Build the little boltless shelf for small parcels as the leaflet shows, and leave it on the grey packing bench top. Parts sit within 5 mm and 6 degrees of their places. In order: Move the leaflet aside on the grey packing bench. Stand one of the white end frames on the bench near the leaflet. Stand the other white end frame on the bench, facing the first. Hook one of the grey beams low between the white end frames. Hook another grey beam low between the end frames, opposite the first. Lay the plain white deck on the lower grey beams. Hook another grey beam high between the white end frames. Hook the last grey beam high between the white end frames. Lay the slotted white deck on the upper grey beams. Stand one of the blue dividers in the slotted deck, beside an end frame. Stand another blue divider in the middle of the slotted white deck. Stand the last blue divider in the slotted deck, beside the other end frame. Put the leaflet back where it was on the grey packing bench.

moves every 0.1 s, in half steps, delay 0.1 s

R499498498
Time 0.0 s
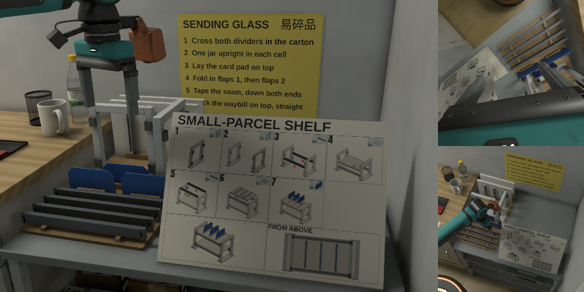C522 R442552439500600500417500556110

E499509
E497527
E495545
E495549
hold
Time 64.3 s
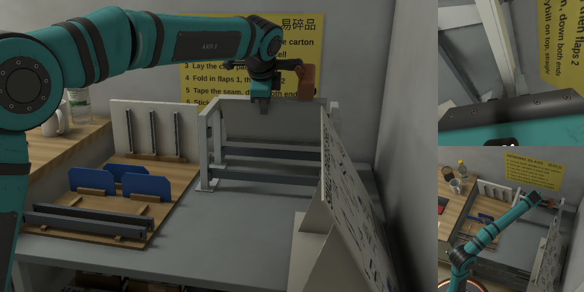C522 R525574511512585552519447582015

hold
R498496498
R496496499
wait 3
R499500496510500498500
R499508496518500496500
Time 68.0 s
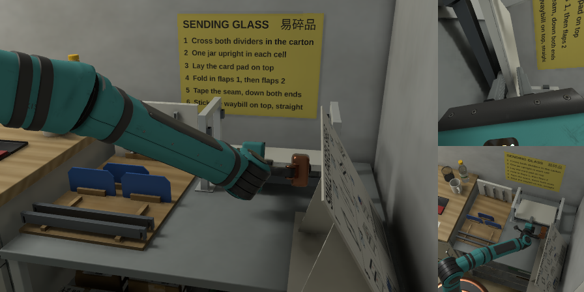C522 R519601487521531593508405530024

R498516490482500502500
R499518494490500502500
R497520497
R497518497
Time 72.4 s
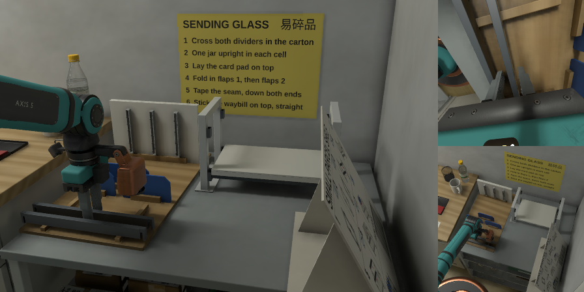C522 R423616449500600500526500597029

hold
hold
R499498498500500500471
hold
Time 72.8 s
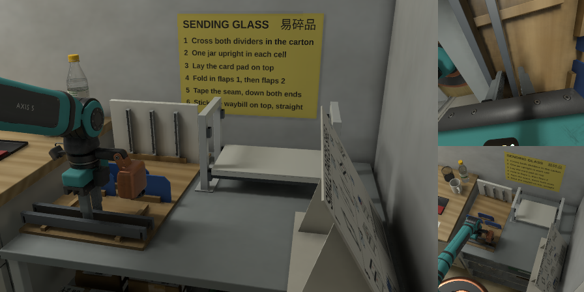C522 R423617449500600500526500597029

hold
hold
R499482498
R499456498
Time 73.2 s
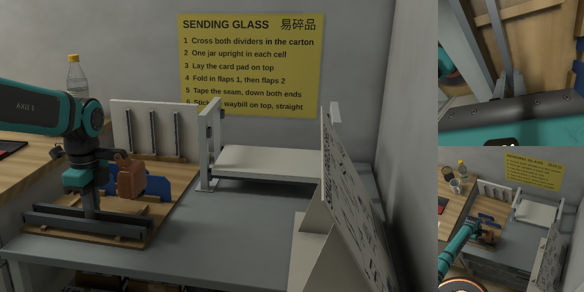C522 R423617449500600500526500597011

R499436498
R499434498
R499452498
R500472500
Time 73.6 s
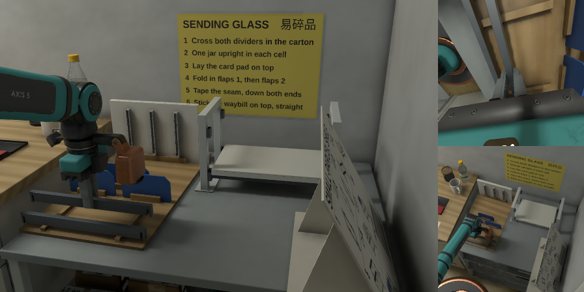C522 R423608449500600500526500597011

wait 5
R499498498
hold
hold
R519474503
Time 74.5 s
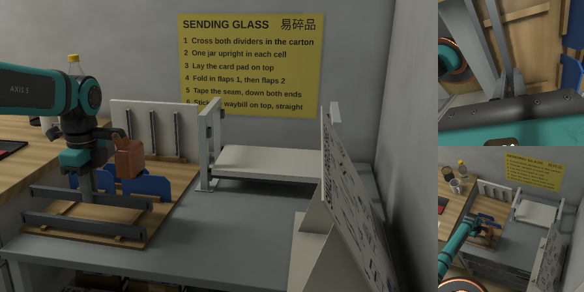C522 R423606450500600500526500597011

R542446512500496500500
R570412521500494500500
R583394526500492500500
R591384530500492500500
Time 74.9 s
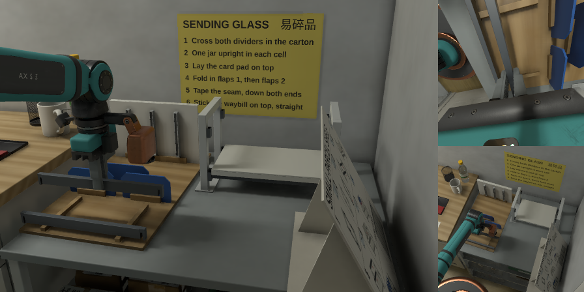C522 R431597452500600500523500597011

R593382532500492500500
R595384533500490498500
R599388537500490498500
R605398541500490498500
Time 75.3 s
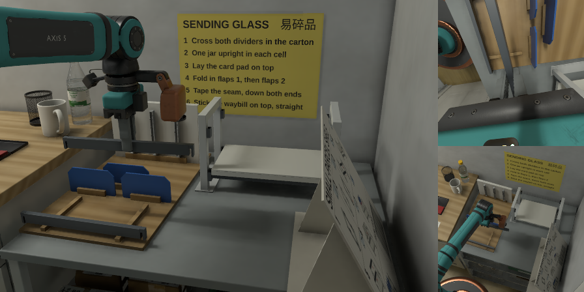C522 R448576458500600500518500598011

R612408550500490500500
R618424559500490500500
R622438566500490500500
R623456572500490500500
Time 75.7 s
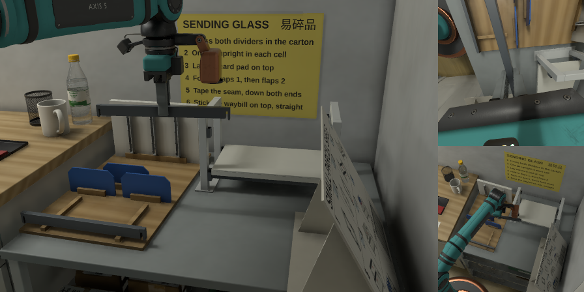C522 R467561467500600500511500599011

R625470577500488498500
R626484581502488498500
R626494585502488498500
R626500586502490500500
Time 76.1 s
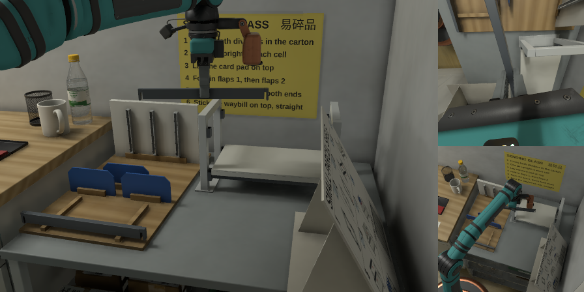C522 R490556481500600500504500600011

R625504588500490500500
R623508588500490500500
R620514590500490500500
R615522590500490500500
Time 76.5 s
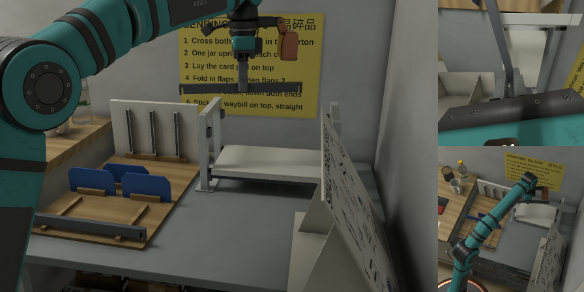C522 R514557499500600500497500600011

R607534587500492500500
R581552568500494498500
R551568543502496498500
R521566517
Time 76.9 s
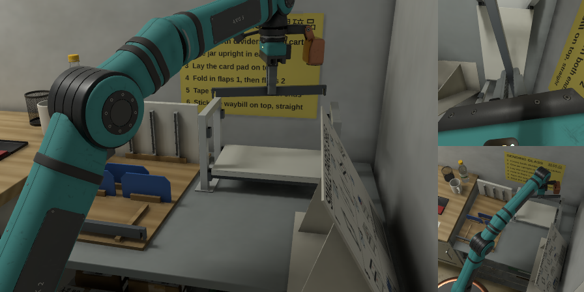C522 R531566512500600499493501600011

R504552502
R498530498500500500500
hold
hold
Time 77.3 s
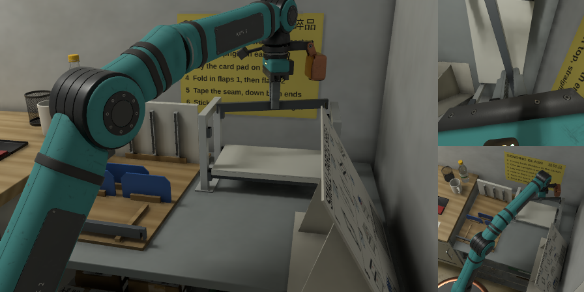C522 R531574512500600500492500600011

hold
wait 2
R501498512500510500500
R504500524500522500500
R508504537500532500500
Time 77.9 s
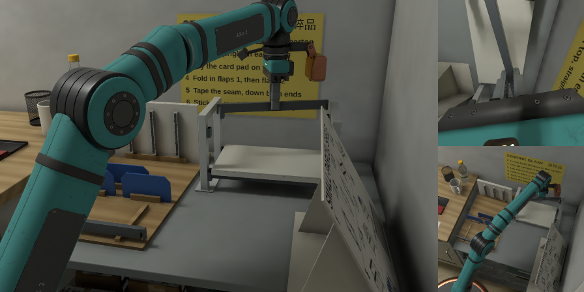C522 R531574513500600500493500600011

R507504538500534500500
R507502538502532500500
R507502534502528498500
R505510524500520500500
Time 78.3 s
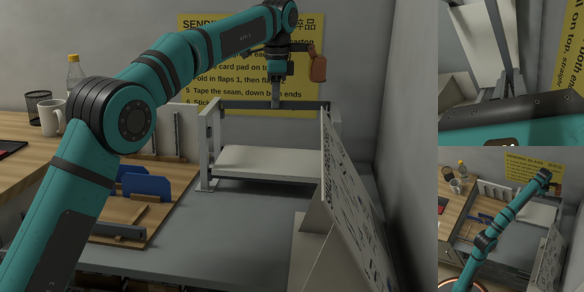C522 R533575520500600500513500599011

R502518510500510500500
R498522502500504500500
R498522498
R498522498
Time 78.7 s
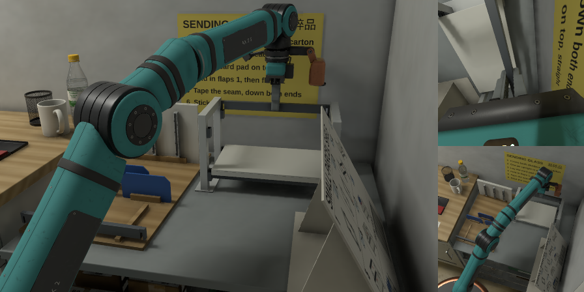C522 R534578523500600500522500598011

R500522498
R500514498
R499506496500500500518
hold
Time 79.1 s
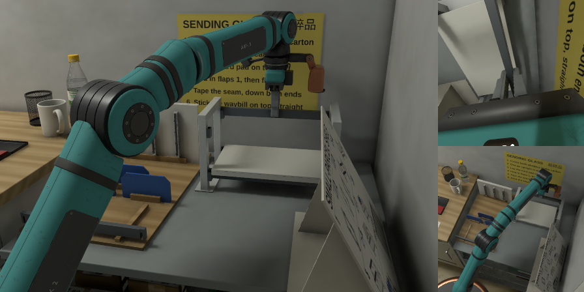C522 R534582523500600500522500597011

hold
hold
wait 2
R492468494500494500500
R480442486500486500500
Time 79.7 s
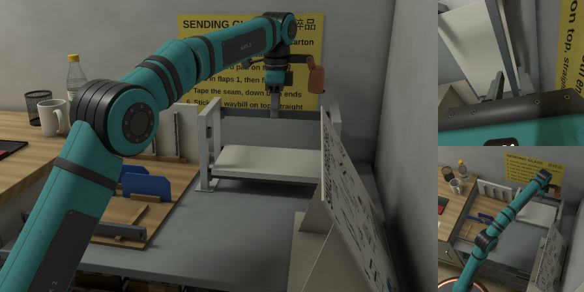C522 R534583523501600500522500597029

R453432465500466500500
R427446447500446500500
R410462434500432500500
R404468431500426500500
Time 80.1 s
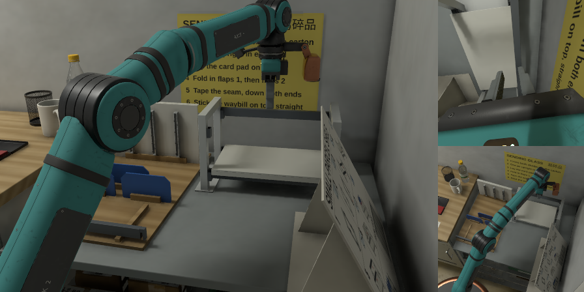C522 R527574518500600500505500600029

R404472430500426500500
R404474431500426500500
R404476430500428500500
R406480430500428500500
